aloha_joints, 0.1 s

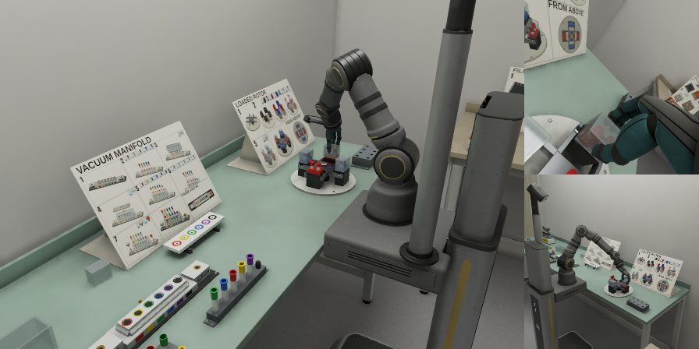R joints -5 29 -48 113 -18 25 71, 377 -325 907, 3 1 -100, 0 -100 -1, 30, tips 14 18 105, 20 60 106, 5 60 105. Torso joints 531. Base. Camera -207 1082 1523, 48 -76 -43, -85 -53 -1
[-0.090, 0.502, -0.836, 1.970, -0.315, 0.433, 1.237, 0.37, 0.014, 0.018, 0.105, 0.020, 0.060, 0.106, 0.005, 0.060, 0.105, 0.531, 0.000, 0.000, 0.000]

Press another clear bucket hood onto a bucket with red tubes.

[-0.088, 0.514, -0.835, 1.971, -0.319, 0.420, 1.236, 0.17, 0.016, 0.047, 0.095, 0.018, 0.045, 0.102, 0.005, 0.046, 0.101, 0.531, 0.000, 0.000, 0.000]
